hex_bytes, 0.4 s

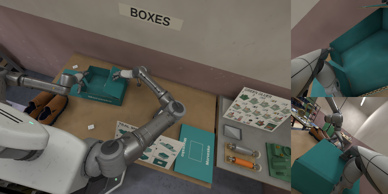R -110 884 571, -30 95 6, -93 -31 19, 104, tips 9 -10 133, 25 112 135, 6 114 135, -11 113 132. L -409 947 568, -2 100 -5, -7 -5 -100, 104, tips 6 39 115, 29 -155 104, 4 -169 105, -19 -156 105. Base. Camera 1062, 8 89 45, 100 -9 0

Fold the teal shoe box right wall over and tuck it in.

8078469A071F7FA8000008008008008008008007FD7E7802800800800800800800800800800000800800800800800800800800800800800800800800800
